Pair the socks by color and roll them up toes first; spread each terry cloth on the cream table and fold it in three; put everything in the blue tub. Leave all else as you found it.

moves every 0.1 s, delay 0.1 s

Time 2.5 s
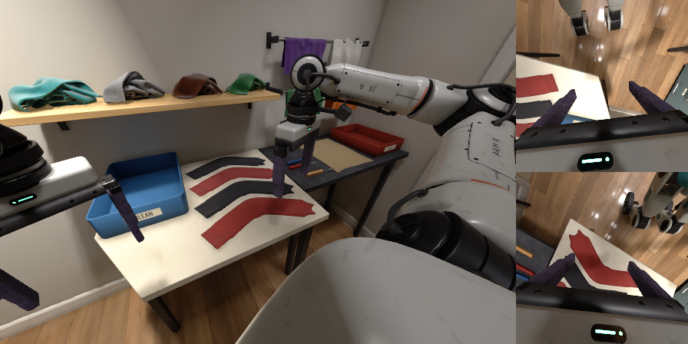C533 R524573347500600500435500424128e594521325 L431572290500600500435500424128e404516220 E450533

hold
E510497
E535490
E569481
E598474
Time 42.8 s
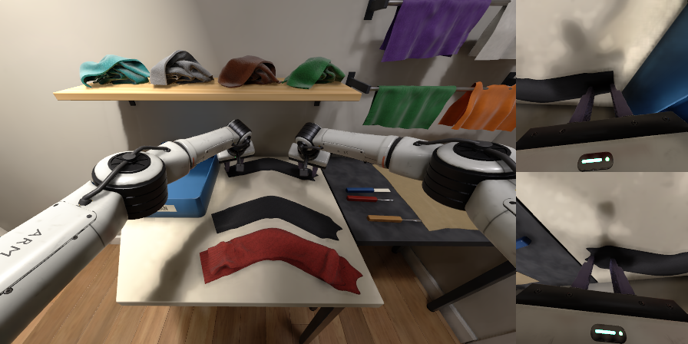C538 R553610393525584548412499547038e577539300 L473610401481584550407500464039e453544301 E500538

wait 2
R499507500499500500497 L501506500499500499497
L501506500499500499496
R499506500 L501506500499500499508
R500506500499500500508
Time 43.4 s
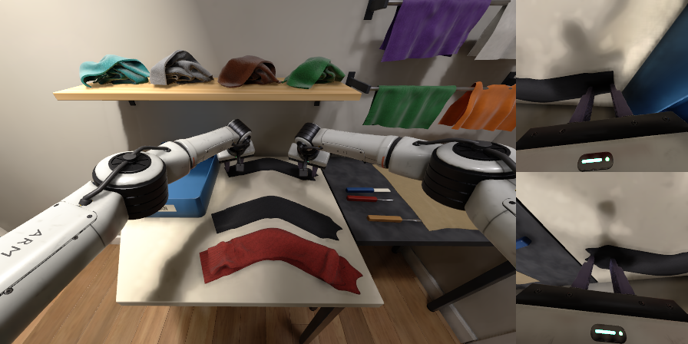C538 R553610393525584548412499548038e577539300 L473610401481584550407500464035e453544301 E500538

R500507500499500500497 L501506499500500499497
hold
L500507500499500500500
R500506499
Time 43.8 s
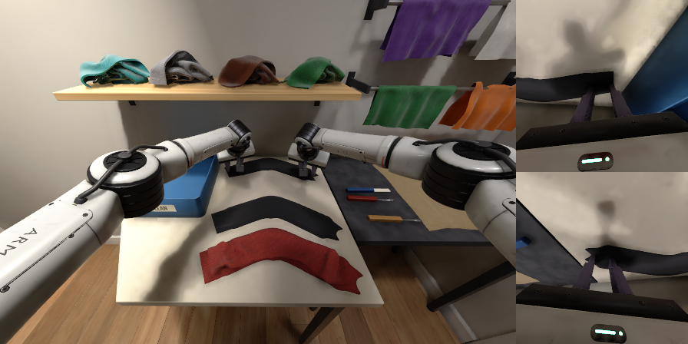C538 R552610393525584548412499548032e577539300 L473610401481584551407501464036e451544301 E500538

R500506499498500500497 L500507500499500499497
R500507500
R500507500499500500497 L500507499499500500497
hold
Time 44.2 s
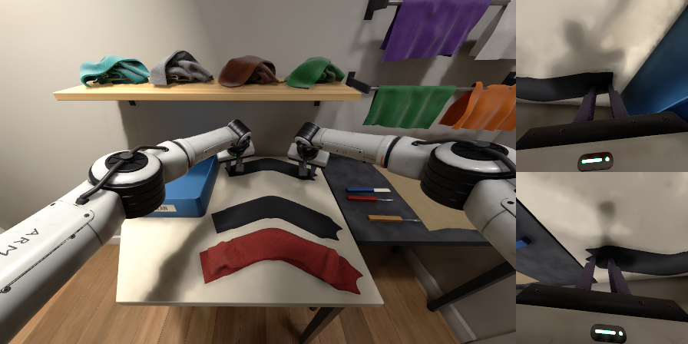C538 R552610393525584547412499548027e576539300 L473610401481584551407501464026e452544301 E500538

R501506499499500500497 L501507500499500499497
R501507500
R501507500499500500497 L500508500499500500497
hold
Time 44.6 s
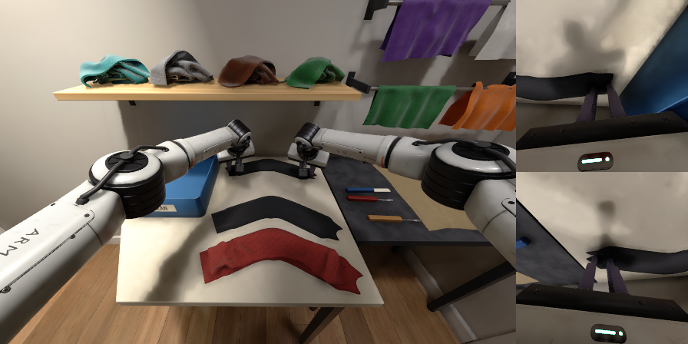C538 R552610393525584548412499548021e577539300 L473610401481584551407501464021e452544301 E500538

R501506499498500500497 L501507499499500499497
hold
R501507500499500500497 L500508500498500499497
hold
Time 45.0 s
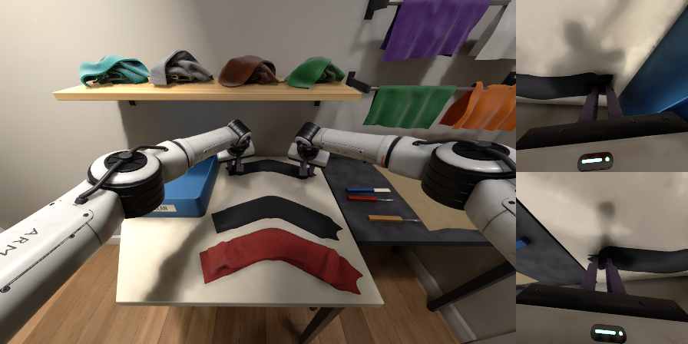C538 R552610393525584547412499547015e577539300 L473610401481584551407501464015e451544301 E500538

R501507499499500500497 L501507499499500500497
hold
R501507500499500499497 L500508500499500500497
hold
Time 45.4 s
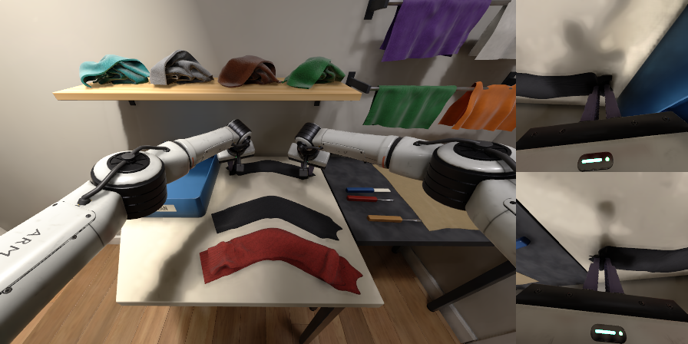C538 R552610393525584548412499547010e577539300 L473610401481584551407500464010e452544301 E500538

R501506499498500500497 L500507499499500499497
hold
R501507500499500500497
hold
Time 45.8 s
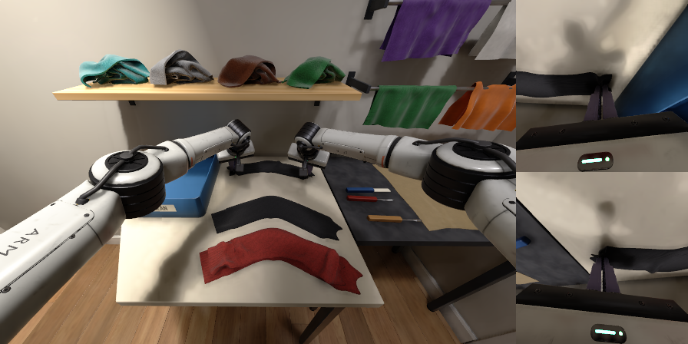C538 R552610393525584548412499547002e577539300 L473610401481584551407501464005e452544301 E500538

hold
hold
L500508500
R502507500499500500508
L500507499
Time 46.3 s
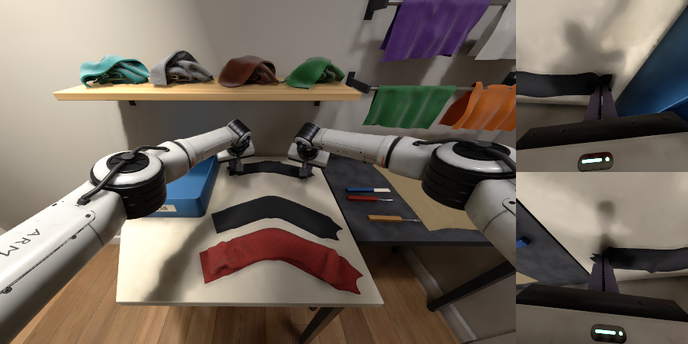C538 R552610393525584548412499547002e577539300 L473610401481584551407501464005e452544301 E500538

hold
hold
R501507500 L500508499
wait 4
R500502497498501500504 L502503497498499500497
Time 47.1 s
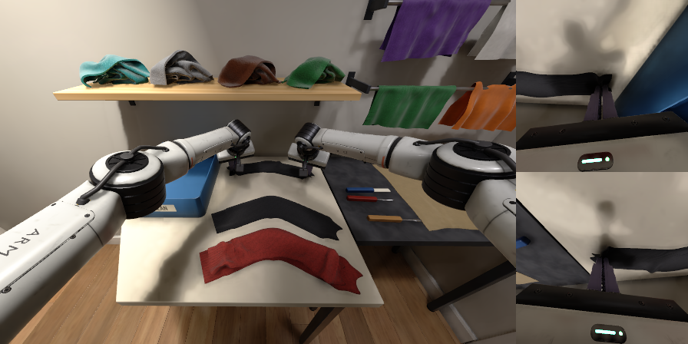C538 R552610393525584548412499547003e577539300 L473610401481584551407501464005e452544301 E500538

R498496493 L505497493
R496488490 L506489488498499500500
R495481486499501499500 L505482485
R495480483 L504481483499500500500
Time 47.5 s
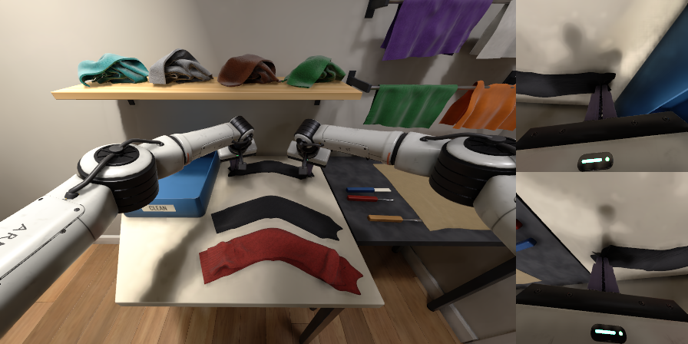C538 R551607389525585546412500548003e578537299 L475607397480585549407500463003e449541301 E500538

R496482482 L503483481
R497484480 L502483479499500500504
R498485478 L502484478
R498486477 L501485477
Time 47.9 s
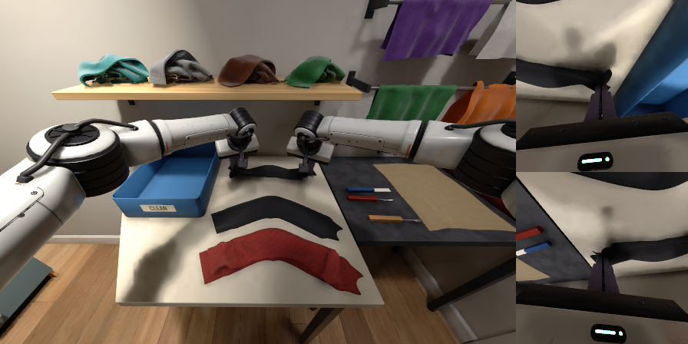C538 R549599380526585546412501548003e583531297 L476599388480585549407500463003e440533301 E500538

R498487477 L501487476
R498488476499500500500 L501489476
R499490476 L501490476
R499492475 L501491474
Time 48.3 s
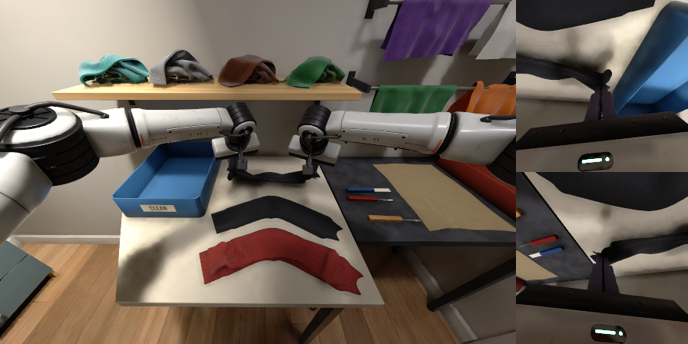C538 R548593370526585546412501548003e590526294 L477593378481585549407500463004e431527300 E500538

R499492473 L500492473
R500492472 L500493472
R499494471 L500493471
R499494472 L500495471
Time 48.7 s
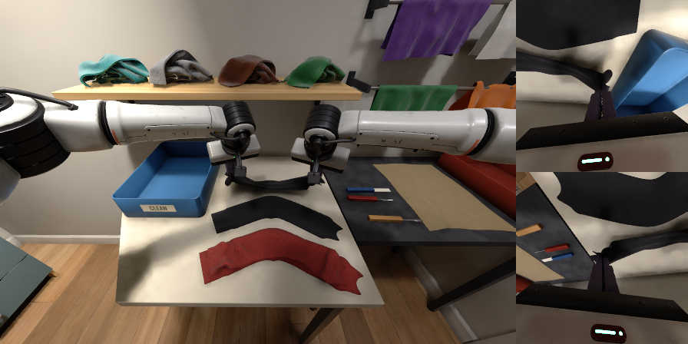C538 R548589358526585546412501548003e595523291 L477589366481585549407500463004e425523298 E500538

R500495473 L500495473
R500497475 L500496476
R500499478 L500498479
R499505483 L500505483
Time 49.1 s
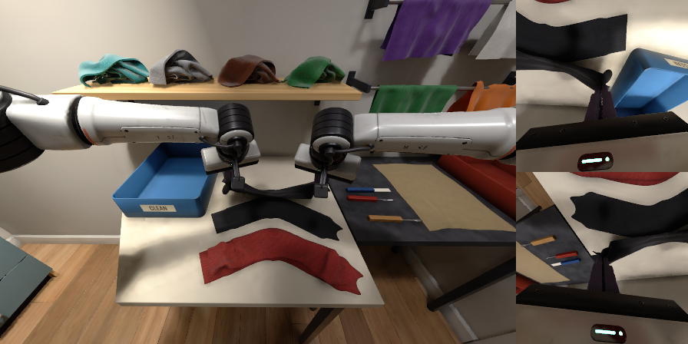C538 R548587346526585546412501548003e599522288 L477587354481585549407500463004e420520296 E500538

R499512487 L500513486
R500522489 L500522489
R500528489 L500527490
R501527488 L500527488
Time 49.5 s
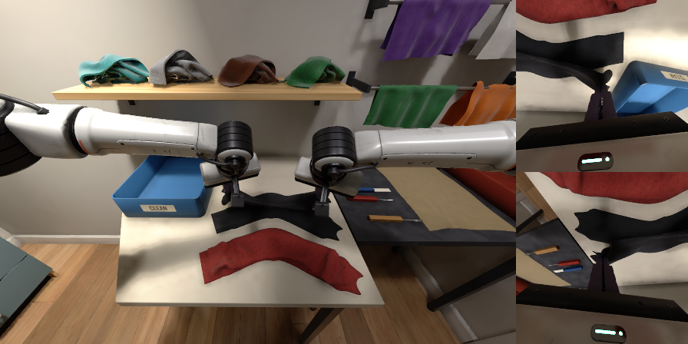C538 R547594340526585545413501548003e601523288 L477594348480585548407499463004e419521296 E500538

R501524486 L500524486
R501522485 L499522485
R501521485 L499521485
R501517488 L499518487
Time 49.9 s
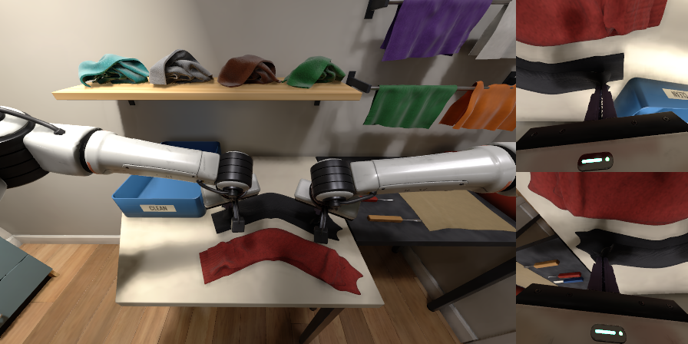C538 R548605334526585545413501548003e602529288 L477605342480585548407499463004e419526297 E500538

R501512492e501502500 L498512492
R500507496 L499506496
hold
R500500499
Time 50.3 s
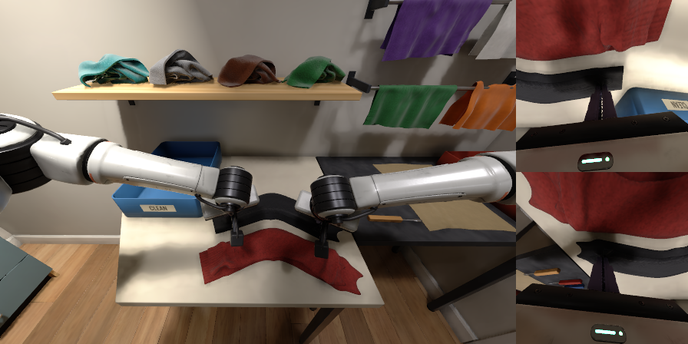C538 R548609331526585546412501548002e602531288 L476609339480585548407500463004e418529298 E500538

hold
hold
R501497500 L499497500
R502494500 L497494499
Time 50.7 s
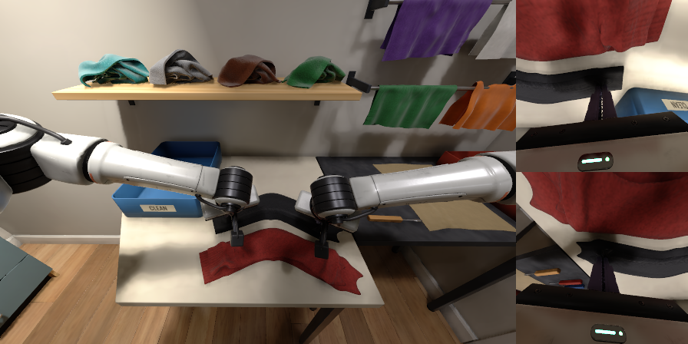C538 R548609331526585545412501548003e602531288 L476609339480585548407499463004e418529298 E500538

R504493498501499500500 L495494498501500500500
R506495496 L493495496
R507499495 L493499495
R506503495 L494503496
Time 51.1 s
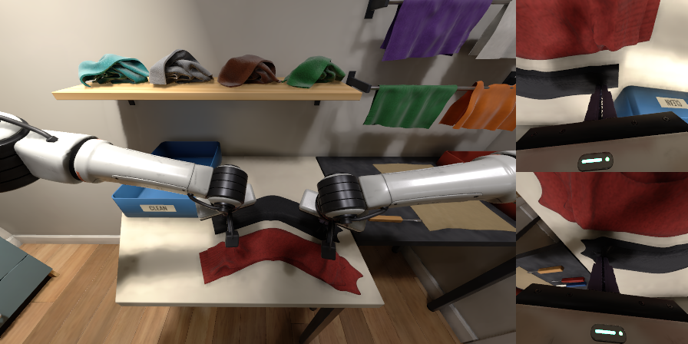C538 R550607330525585546412500548003e604529287 L474607337481585549407500463004e416527297 E500538

R503506497 L497506498
R501507499 L499507499
hold
hold
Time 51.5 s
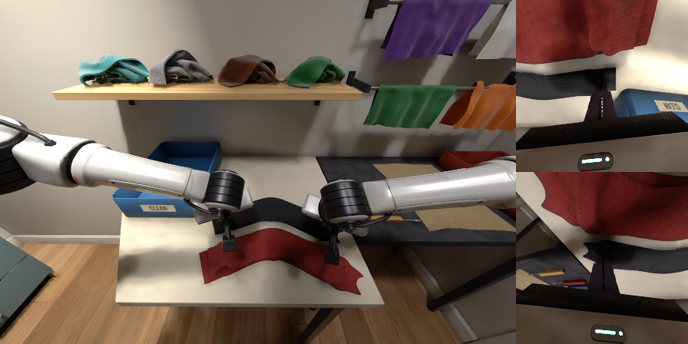C538 R551609329526585546412501548003e606530286 L473609336480585549407500463004e415528296 E500538

hold
R500502500500501501533 L500502500500500500533
R500503500 L499503500
R502502499 L497503499
R504501497 L495502498
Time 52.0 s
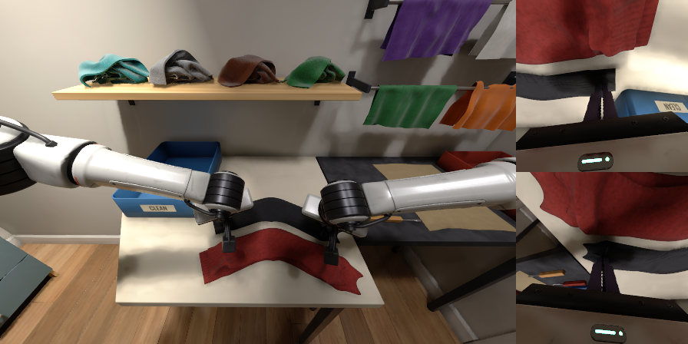C538 R551609329525585546412500548013e606531286 L472609336480585549407500463016e415529297 E500538

R505501497 L495502498
R505500498 L495502498500500500500
R503500499 L497502498
hold
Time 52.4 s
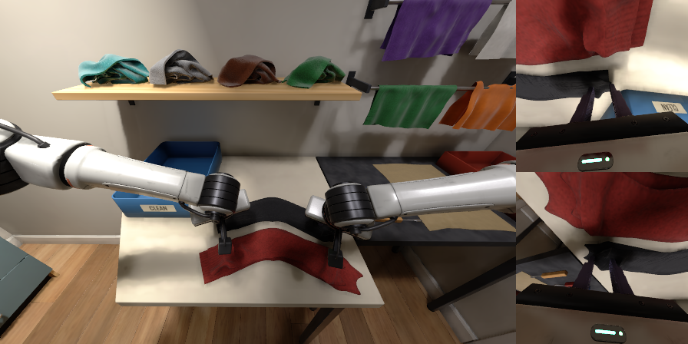C538 R553610328525585546412499548036e608531285 L471609336481585550407501463037e412528296 E500538

hold
R499492496 L500494496
R497483492 L501485492498500501500
R496479487498499501500 L501477488497502500500
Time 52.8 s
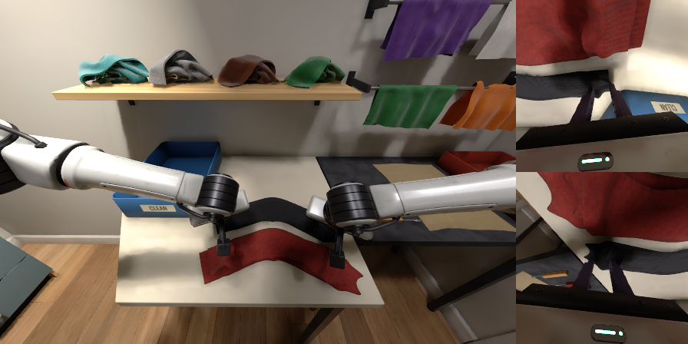C538 R553608326525585546412500548036e608530284 L471608335481585550407500463037e412528295 E500538

R497481483494499503500 L500473485495503499500
R499485480490500505500 L496473484492504498500
R499489479488500506500 L493475483491505498500
R498491479487499506500 L489476483491505497500
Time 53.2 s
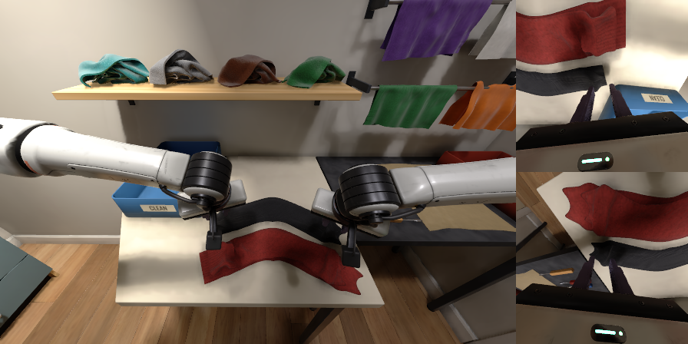C538 R552600319521590539412500548036e611526281 L470597329484589544405499467037e408522292 E500538

R499492478487499506500 L485477484490505497500
R500493476487500507500 L480479484490505498500
R501495476487500507500 L477481484490505498500
R501496476488500507500 L472483484490505498500e470497475
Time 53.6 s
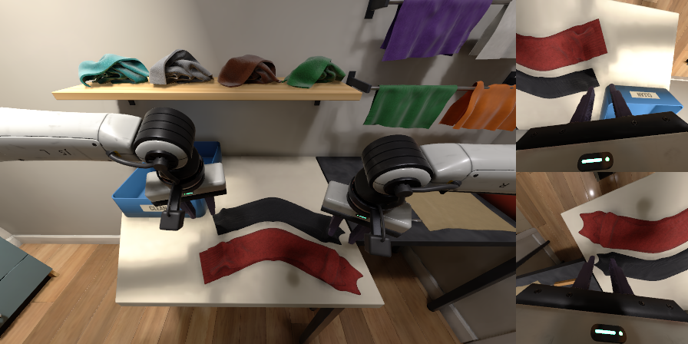C538 R552596309511597521412500547036e617526275 L463587321491594531403499475037e396518285 E500538

R502497476488500506500 L469486485491505498500
R502498480490500505500 L473490488492504498500
R502500486492500504500e506500492 L479494492494502499500
R502500492 L489497496497501500500
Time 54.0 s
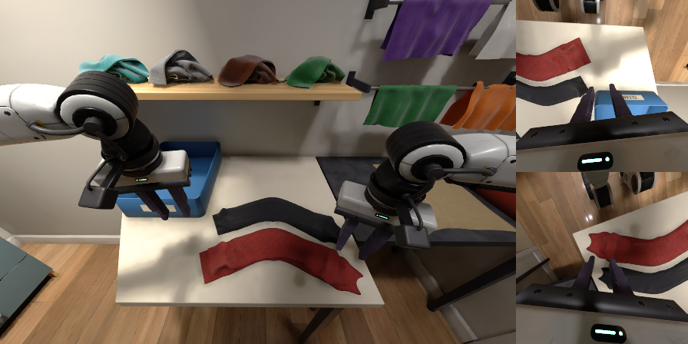C538 R552595299502600504411500546036e622527270 L451581315497598519401500483037e384519274 E500538

R501500498
hold
hold
hold
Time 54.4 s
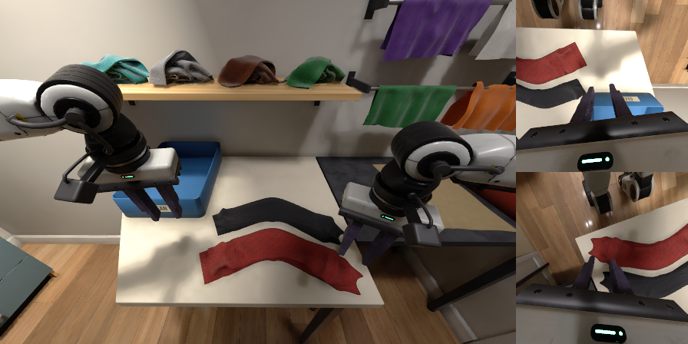C538 R553595297500600500411500546036e622527268 L448580314497599516401500484037e382519272 E500538

hold
R499505496500500500504
R499510491
R499515488
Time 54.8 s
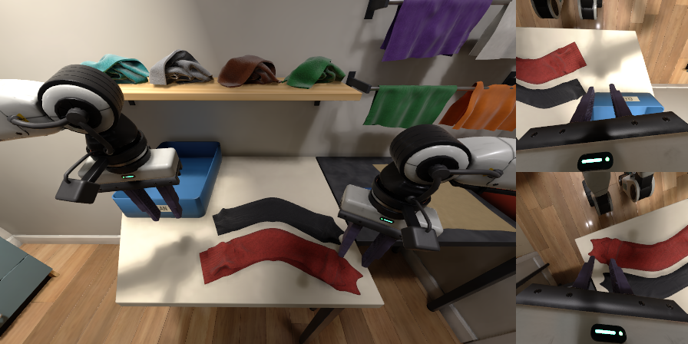C538 R553597296500600500411500546036e622527268 L448580314497599516401500484037e382519272 E500538

R498519488499501500500
R498522491
R499523496500501500500
R500519499
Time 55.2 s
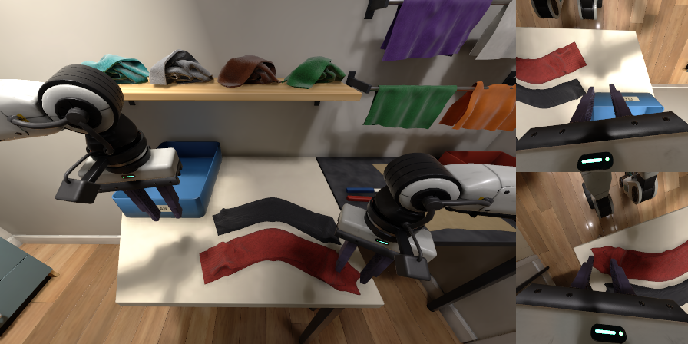C538 R552605292500600500412500547040e623531268 L448580314497599516401500484037e382519272 E500538

R500514499
R500507500
hold
hold
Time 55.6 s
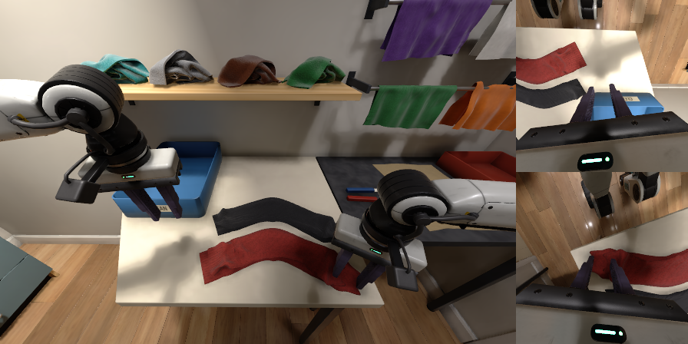C538 R552610292500600500412500548040e623534269 L448580314497599516401500484037e382519272 E500538

hold
R500501500
R500502500
R500503500
R500503500
R500503500
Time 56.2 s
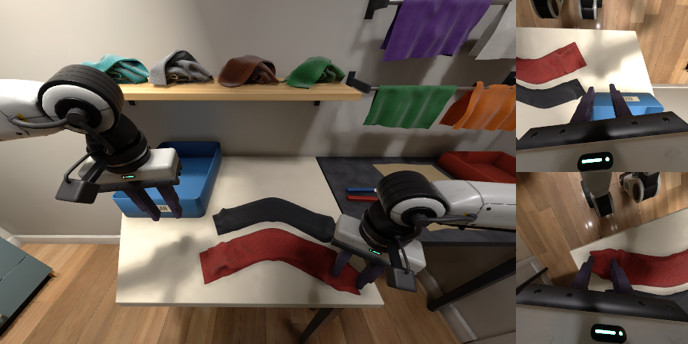C538 R552611292500600500412500548039e623534269 L448580314497599516401500484037e382519272 E500538

R500504500
hold
hold
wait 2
R500503500499500499497
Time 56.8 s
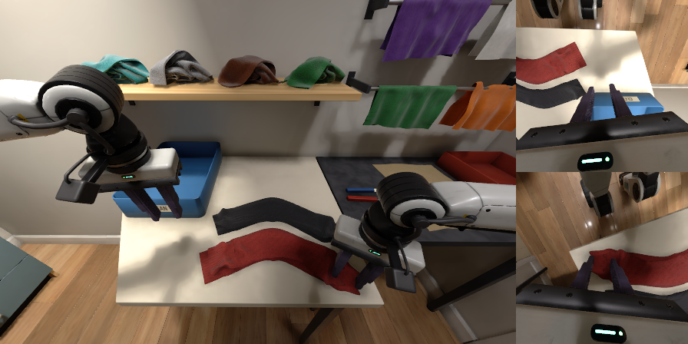C538 R552611292500600501412499548039e623534269 L448580314497599517401500484037e382519272 E500538

hold
hold
R501503499500500500496
hold
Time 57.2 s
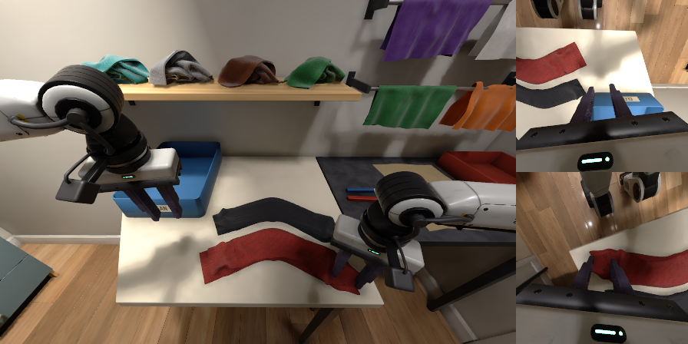C538 R552611292500600501412500548035e623534269 L448580314497599516401500484037e382519272 E500538

R501503499499500499497
hold
R501502499499500499497
hold
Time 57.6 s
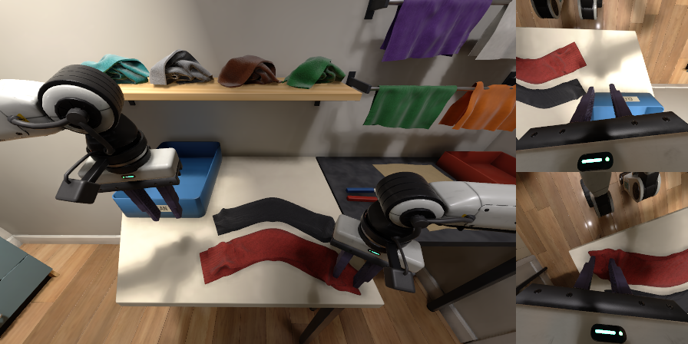C538 R552611292500600501412499548030e623534269 L448580314497599516401500484037e382519272 E500538

R501503499499500499497 L500500500
hold
R502502499499500500497
hold
